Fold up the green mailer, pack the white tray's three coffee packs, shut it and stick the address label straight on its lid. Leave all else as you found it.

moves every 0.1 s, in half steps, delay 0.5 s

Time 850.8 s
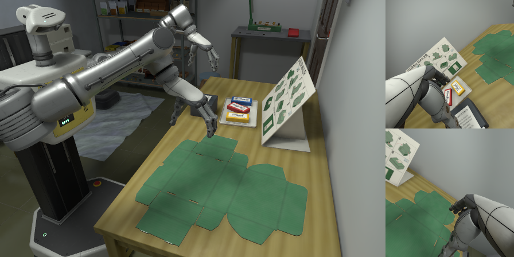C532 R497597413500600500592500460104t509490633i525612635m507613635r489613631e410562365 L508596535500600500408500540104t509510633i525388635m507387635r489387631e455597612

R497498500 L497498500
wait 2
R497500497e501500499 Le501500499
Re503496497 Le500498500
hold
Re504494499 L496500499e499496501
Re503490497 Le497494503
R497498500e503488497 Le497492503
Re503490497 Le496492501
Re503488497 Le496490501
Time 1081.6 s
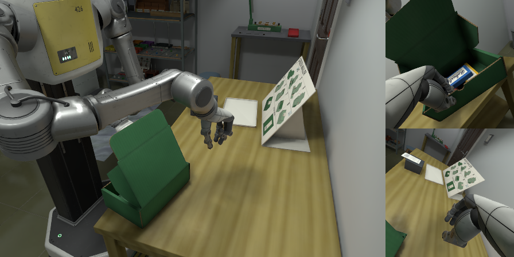C532 R513612413499600500571500570022t515532634i525570635m507569635r489544571e420559355 L451643425511599493418514556000t517456634i526443636m506443635r489453560e440626525

R509484520500488500500 L558498532499492499500t500472487
R507484521500488500500 L560498533500492500500t500472487
R509484520500488500500 L563498533500492500500t500472487e529490528
R507486518500490500500 L561498532500492500500t500473487e530488526
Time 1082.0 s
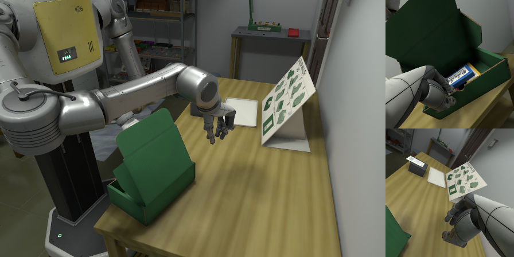C532 R516609417500600500565500576022t515532634i525570635m507569635r489544571e424557357 L458643429511599493417513554000t517457634i526444636m506442635r489453560e444625529

R500492514500494500500 L558498532500492500500t500473488e526488525
R492500509 L557498530500492497500t500473488e523488522
R487504504 L550498526500492497500t500472488e520490519
R487504504 L543498522500492500500t500472488
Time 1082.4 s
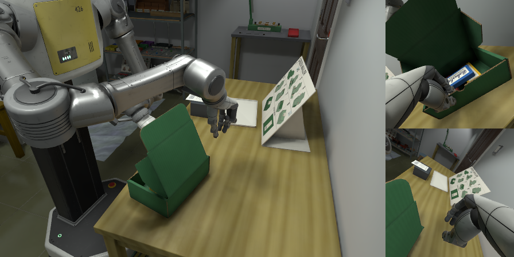C532 R518606421500600500558500581022t515532634i525570635m507569635r489544571e428555360 L471643436512599493414513549000t517457634i526444636m506442635r489453560e449624536

R487502504 L531498516t500472488
R490502504 L521498512t500472487
R493502504 L509498506500498497500t500472487
Lt500472487
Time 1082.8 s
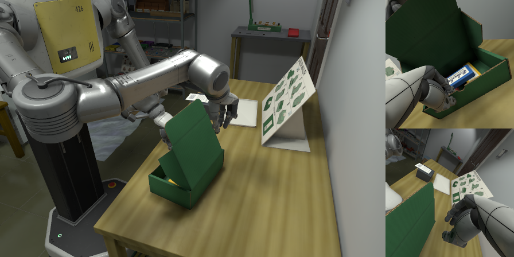C532 R518605424500600500555500584022t515532634i525570635m507569635r489544571e428555361 L485643442512599494411514544000t517457634i526444636m506443635r489453560e454621542

L499498501t500473488
Lt500473488
Lt500473488
Lt500473488
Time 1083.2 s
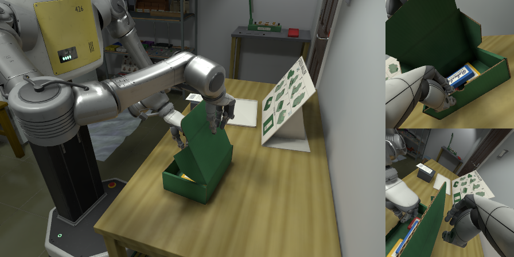C532 R516606424500600500555500584022t515532634i525570635m507569635r489544571e428556360 L491643446512599494410513541000t517457634i526444636m506443635r489453560e455620544

R489504500500504500500 Lt499473488
R473512502500510500500 Lt499473488
R463516506499510499500 Lt499473488
R466516509499506499500 Lt499473488
R468518513 Lt499472487
R471520516501500501500 L500498500t499472487
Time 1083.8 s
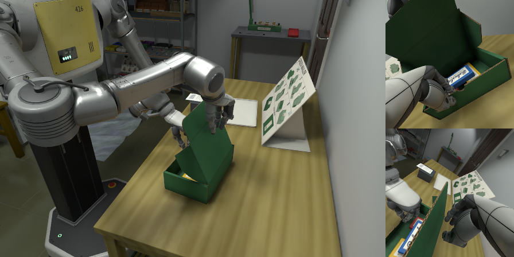C532 R516606424500600500555500583022t515532634i525570635m507569635r489544571e427556359 L491643446513599494410514541000t517457634i526444636m506443635r489453560e455621544

R478514512 Lt499472487
R489504506 Lt499472487
Lt499472487
Lt499472487
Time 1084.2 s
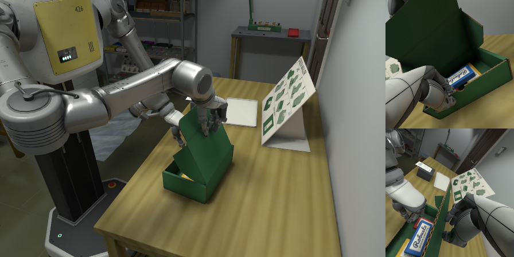C532 R509609426501600499560500580021t515532634i525568635m507569635r489544571e422559356 L491643446513599495410514541000t517457635i526445635m506443635r489453560e455621544

Ri501501500 Lt499472487
R496500501 Lt499485495i498507498m500506497
R490502504500502500500 Lt500500501i500501500m500501500
R487504504i501501501 Lt500501500i500499500m500499500
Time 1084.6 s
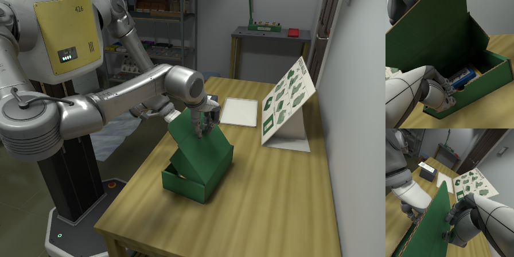C532 R506612427500600500560500580022t515532634i525569635m507569635r489544571e420561356 L491643446513599495410514541000t517457634i526444635m506443635r489453560e455621544

R486506503500502500500
R487506504500502500500 Lt500500499i500499500m500499500
R486506506500502500500i500499500 Li500499499m500499499
R486506506500502500500 L499496501496502490500t500503499i500495499m500495499
R486508506 L497490500485504472500t499507499i500490500m500492500r500502505
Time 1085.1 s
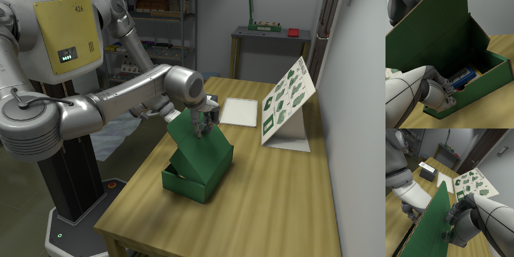C532 R505612428500600500561500579022t515532634i526570635m507569635r489544571e419562356 L491642446513599494410514541000t517459635i526444636m507442636r489453560e455621544

R487510507 L493488502480506458500t499509499i500490501m500492501e485502541
R486512509i499499499 L489490503478504454500r500501506e481502543
R486514509 L489496506478500454500t500502500m500498500r500501506e475502537
R485518507 L486500506477500455500t500498501e478502531
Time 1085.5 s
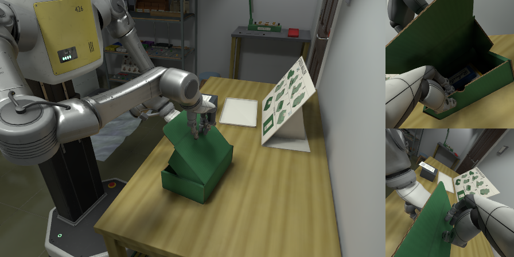C532 R502614428500600500562500578022t515532634i526571636m507569635r489544571e418564355 L491642445514599494410515541003t517461635i526443635m507440635r489453560e455621544

R485520507 L486500506478502457500r500501503
R485520507 L489502506480502458500t501497500r500501502
R487516507 L490502504482500464500t501497499
R490512507 L492502503487500473500t501496499
